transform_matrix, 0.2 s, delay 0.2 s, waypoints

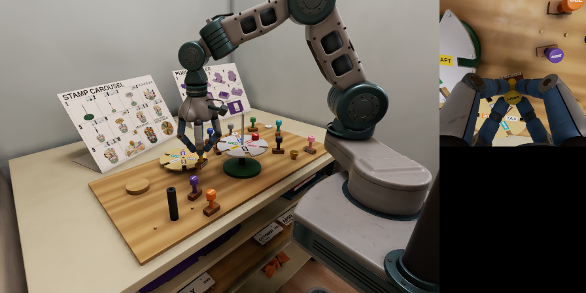R 492 194 130, 1 0 -100, 56 83 0, 20, tips 0 -19 157, 19 0 158, 0 20 158, -20 0 157. Base. Camera -85 543 452, 73 -53 -43, -60 -80 -2
matrix: -0.829 0.559 0.006 0.492 0.559 0.829 -0.001 0.194 -0.006 0.003 -1.000 0.130; gripper: 0.020; thumb: 0.000 -0.019 0.157; index: 0.019 0.000 0.158; middle: 0.000 0.020 0.158; ring: -0.020 0.000 0.157
base: 0.000 0.000 0.000

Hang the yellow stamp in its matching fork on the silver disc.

matrix: -0.214 0.977 0.002 0.480 0.977 0.214 0.001 0.191 0.000 0.002 -1.000 0.134; gripper: 0.005; thumb: 0.000 -0.008 0.152; index: 0.000 0.000 0.148; middle: 0.000 0.002 0.148; ring: -0.002 0.000 0.148
